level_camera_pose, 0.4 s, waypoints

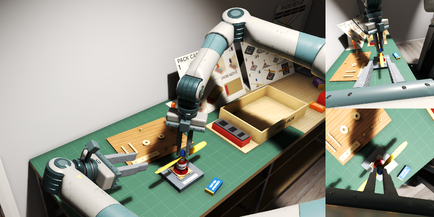R 105 721 806, 0 100 0, 97 0 -23, 19. L -46 651 679, 70 37 61, 66 0 -75, 45. Base. Camera 835, 3 56 83, 100 -5 0
R526680452500600500597500477019 L489663420570537561566500425045 B500500500

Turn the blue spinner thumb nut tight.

R526680452500600500598500478009
